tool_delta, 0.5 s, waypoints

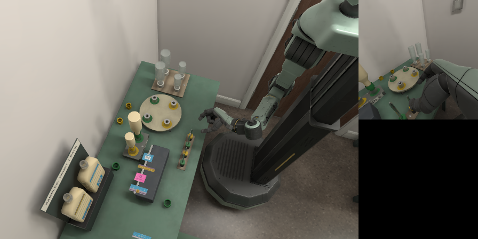R 172 1200 611, -72 69 -10, -14 0 99, 30, tips 20 22 149, 19 90 150, 8 52 90, -13 48 80. Base. Camera 1361, 4 88 47, 100 -5 0

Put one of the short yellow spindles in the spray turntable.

R467500532500500500499t500500500i500500500m500501501r500500499 B500500500
